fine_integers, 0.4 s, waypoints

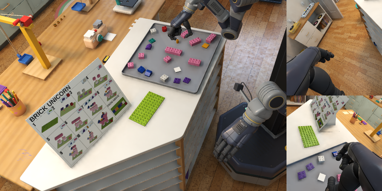R 321 -353 208, 10 28 -95, 95 -32 1, 27, tips 16 18 107, 16 75 107, 7 43 74, -10 40 66, -22 39 60. L 517 231 235, 0 0 -100, -100 0 0, 96, tips 15 12 123, 21 -106 124, 4 -106 125, -13 -107 122, -28 -104 102. Base. Camera 909 553 1139, -22 -59 -78, -86 49 -14
32071,-35253,20803,-23889,-17265,-3780,2679,1583,1767,10685,1622,7548,10737,670,4344,7393,-999,4011,6641,-2164,3905,5983,51693,23142,23470,22205,-22194,-30,9600,1506,1199,12309,2110,-10566,12423,400,-10620,12530,-1254,-10690,12154,-2814,-10437,10222,0,0,0

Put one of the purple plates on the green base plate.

27746,-40725,13349,-24255,-15380,-5159,2669,1584,1719,10680,1630,7521,10753,683,4344,7401,-1010,4031,6595,-2065,3907,5964,51615,23135,23526,22212,-22206,-7,9600,1505,1199,12309,2110,-10566,12423,400,-10620,12530,-1254,-10690,12154,-2814,-10437,10222,0,0,2
